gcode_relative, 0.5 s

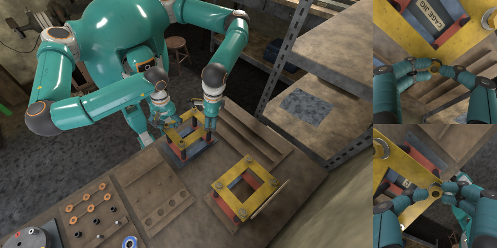R 402 -74 134, 0 0 -100, -74 -67 0, 19, tips 0 -19 130, 12 18 131, -12 17 130. L 502 65 132, 2 0 -100, -69 73 -1, 11, tips 0 15 129, 12 -13 131, -12 -13 130. Base. Camera 794 -251 705, -49 34 -80, 62 79 -5

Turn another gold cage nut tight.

T1 G91 G1 X0.0 Y0.0 Z0.0 A0.0 B0.0 C1.2 S10.9
T1 M100 (thumb) 0.0 1.7 -2.3
T1 M100 (index) 0.0 -2.7 -1.6
T1 M100 (middle) 0.0 -2.2 -1.4
T2 G91 G1 X0.0 Y0.0 Z0.0 A-0.1 B0.2 C-1.6 S22.7
T2 M100 (thumb) 0.0 7.6 1.8
T2 M100 (index) 0.0 -8.5 2.1
T2 M100 (middle) 0.0 -7.4 1.4
